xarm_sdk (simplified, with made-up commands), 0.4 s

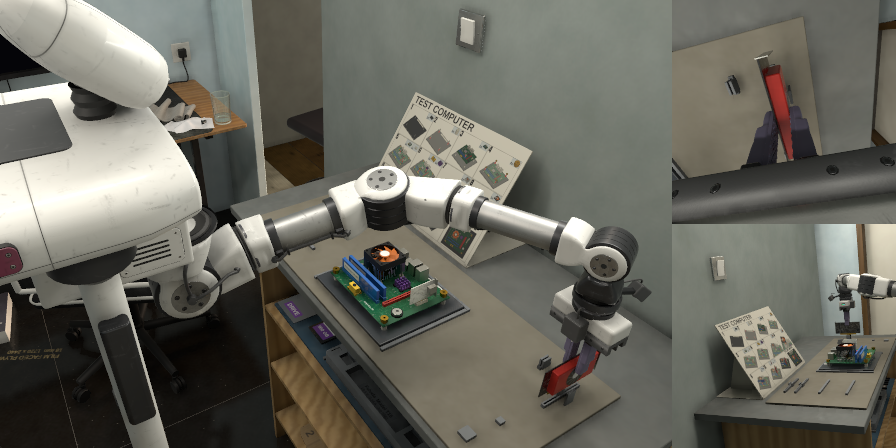R 771 -378 103, 1 0 -100, 2 -100 0, 15. Base. Camera 84 -765 827, 42 72 -55, 86 -50 0
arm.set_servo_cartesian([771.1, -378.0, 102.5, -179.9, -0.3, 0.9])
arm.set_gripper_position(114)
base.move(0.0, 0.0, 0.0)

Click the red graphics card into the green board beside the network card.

arm.set_servo_cartesian([751.8, -321.2, 167.3, -179.9, -0.3, 0.9])
arm.set_gripper_position(2)
base.move(-0.2, 0.0, 0.0)
